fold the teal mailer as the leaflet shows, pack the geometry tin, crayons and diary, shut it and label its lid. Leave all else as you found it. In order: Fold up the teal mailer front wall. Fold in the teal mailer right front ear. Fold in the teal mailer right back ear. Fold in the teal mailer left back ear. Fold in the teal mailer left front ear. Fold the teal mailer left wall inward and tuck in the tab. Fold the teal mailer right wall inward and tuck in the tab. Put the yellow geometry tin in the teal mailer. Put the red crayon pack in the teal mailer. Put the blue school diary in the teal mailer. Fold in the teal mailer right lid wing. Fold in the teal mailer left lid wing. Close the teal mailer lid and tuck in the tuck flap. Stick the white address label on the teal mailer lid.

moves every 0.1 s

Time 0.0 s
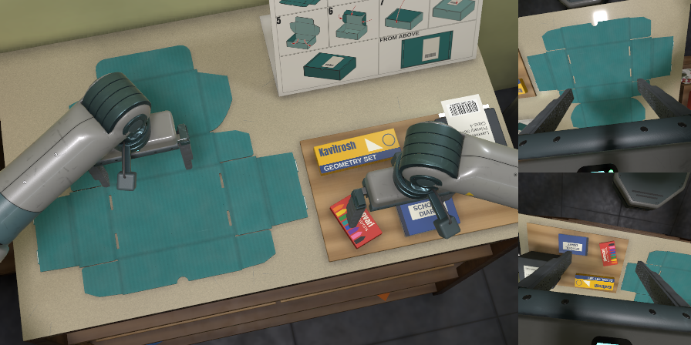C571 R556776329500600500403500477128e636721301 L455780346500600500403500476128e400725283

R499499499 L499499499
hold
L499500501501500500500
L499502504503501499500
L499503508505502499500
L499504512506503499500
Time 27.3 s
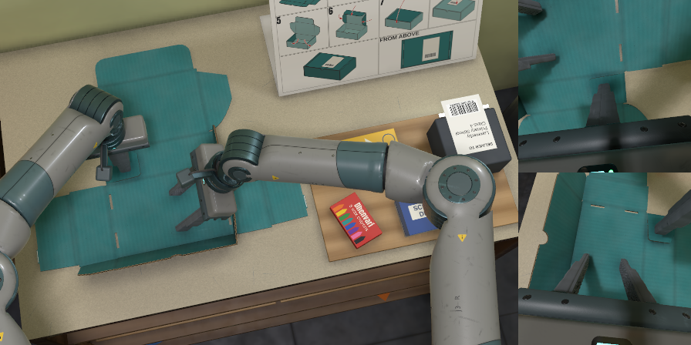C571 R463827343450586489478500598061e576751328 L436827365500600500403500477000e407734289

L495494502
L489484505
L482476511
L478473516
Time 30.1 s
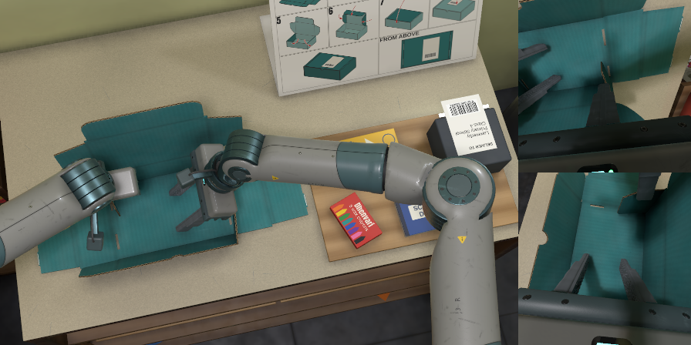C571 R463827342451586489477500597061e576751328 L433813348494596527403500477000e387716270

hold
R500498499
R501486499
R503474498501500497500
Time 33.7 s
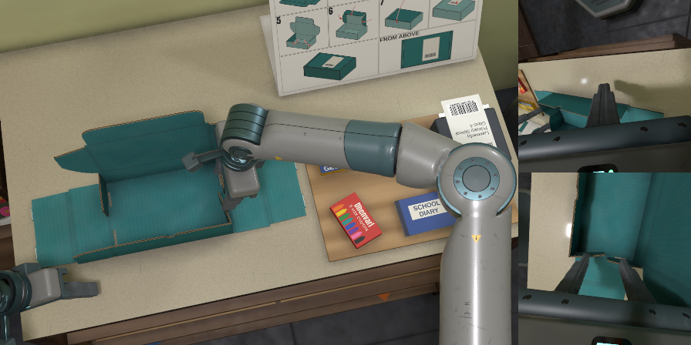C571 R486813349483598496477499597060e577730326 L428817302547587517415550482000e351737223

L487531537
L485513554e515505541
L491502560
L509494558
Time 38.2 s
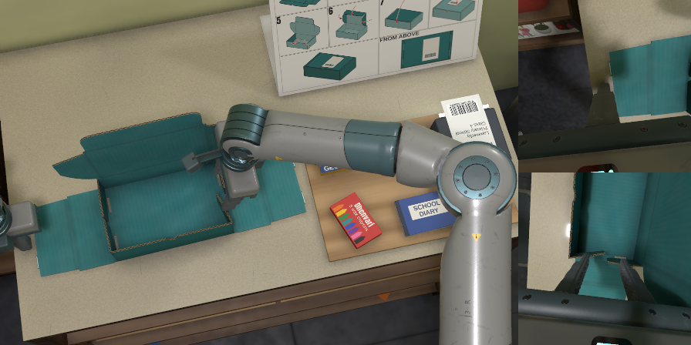C571 R486813349482598497477499597060e577730326 L391830325500600500597500525000e364732250

L509502502
L510501503
L509499502
L507495502501500499500
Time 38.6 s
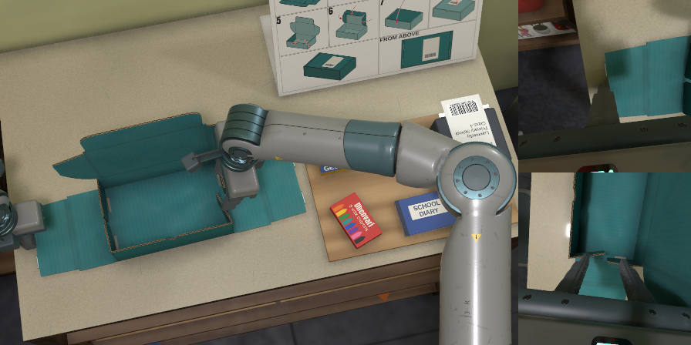C571 R486813349482598497477499597060e577730326 L393830326499600500597501525000e365732252

L506491501502500495500
L507487501503500490500
L508484502504500484500
L510483502505500481500
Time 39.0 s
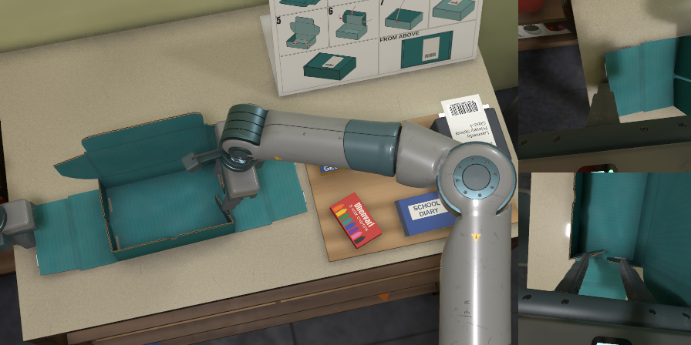C571 R486813349483598497477499597061e577730326 L394826326511599503596489526000e363733248

L512481503506500479500
L516480504506500478500
L520481505506500478500
L523482506505500479500
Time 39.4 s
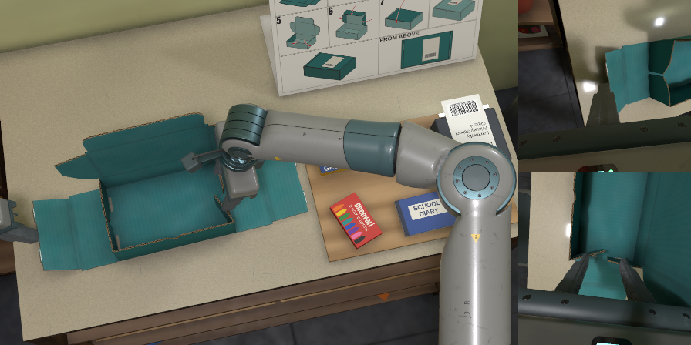C571 R486813349483598497477499597061e577730326 L398819327535593510590463524000e358737240

R502510499 L526485507505500481500e496512495
L527490507504500484500
L519505504503500490500
L509521502
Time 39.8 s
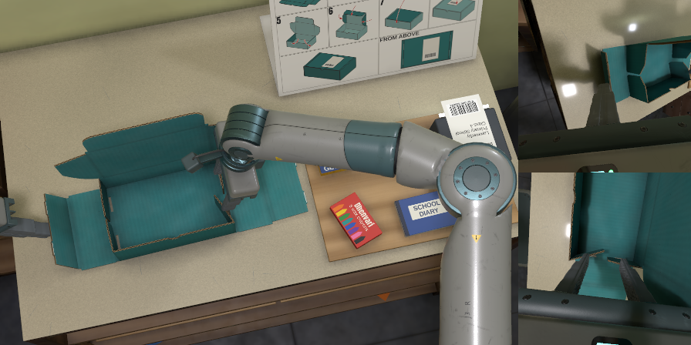C571 R486813349482598496477499597061e577730326 L405817329550586513583448522000e357741238

L506532502
L507531502500500501500
L509522502
L507510501
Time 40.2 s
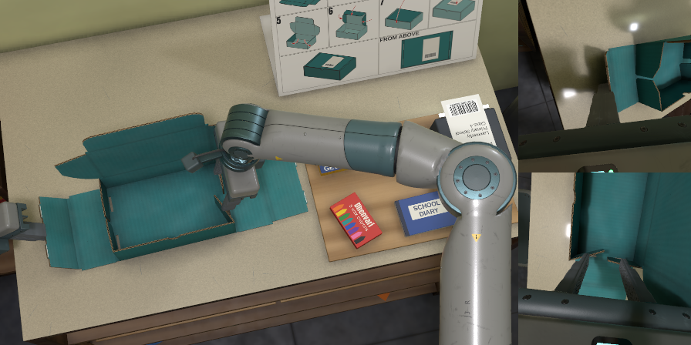C571 R486813349482598496477499597061e577730326 L407826330550586514583448522000e357746240

L508496501501502501500
L510487501502504501500
L514479502505508501500
L518473503508512500500
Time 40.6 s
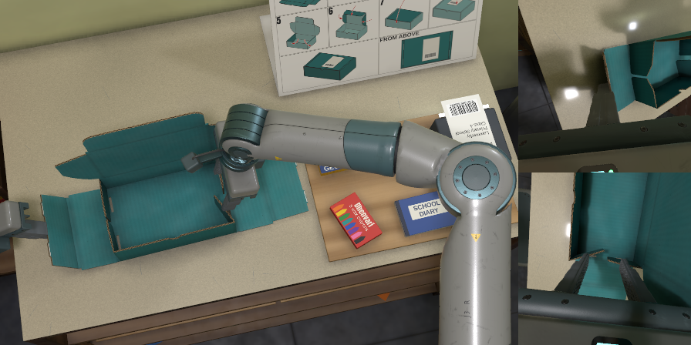C571 R486813349483598497476499597062e577730326 L409822330549586514585449516000e357744240

L523473505512515500500
L525476506515516500500
L521484505513512500500
hold
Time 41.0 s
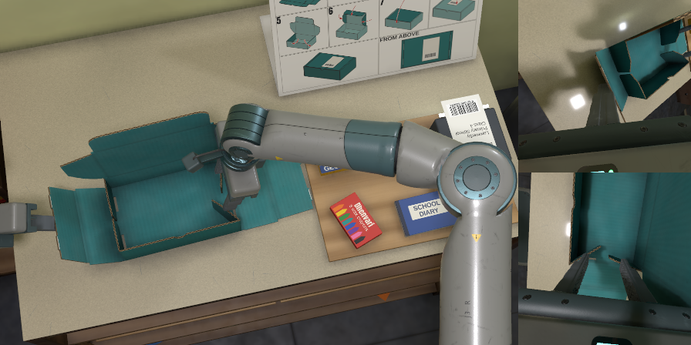C571 R486814350483598497476499597062e577730326 L414814332550585518586450495000e357742240

hold
hold
hold
hold
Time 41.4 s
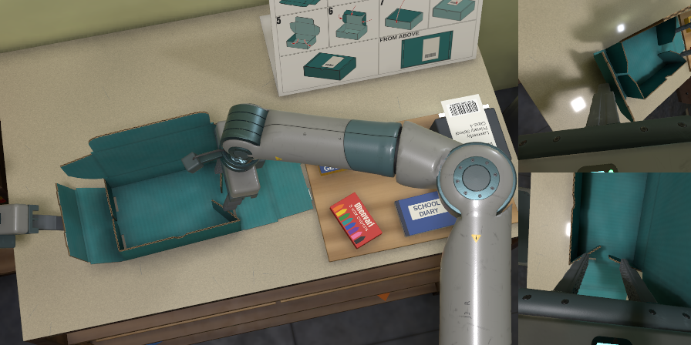C571 R486814350483598497476499597062e577730326 L415814332551584519586449493000e357742239

hold
hold
hold
L502499499500500500540
